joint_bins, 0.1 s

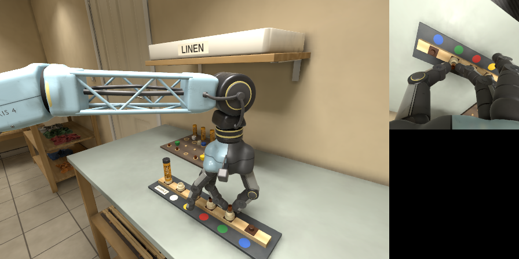R joints 22 10 6 86 -1 84 -144, 631 -168 71, 1 0 -100, -63 78 -1, 7, tips 0 -19 175, 30 94 176, 0 12 178, -30 94 176. Torso joints 77. Camera 358 -481 416, 48 81 -33, 85 -52 -5

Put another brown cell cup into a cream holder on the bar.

128 128 128 129 128 128 128 0 128 128 128 128 128 128 128 128 128 128 128 128 128
